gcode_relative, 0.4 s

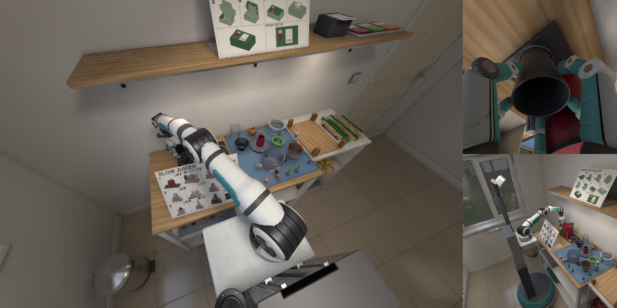R 736 254 132, 0 -16 -99, -1 -99 16, 91, tips 0 -53 146, 51 -16 147, 32 44 147, -31 44 147, -50 -16 146. Base. Head -20 52. Camera 15 163 912, 58 -21 -79, -34 -94 0

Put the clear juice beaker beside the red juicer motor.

G91 G1 X0.0 Y-0.1 Z18.6 A0.0 B0.0 C0.0 S92.7
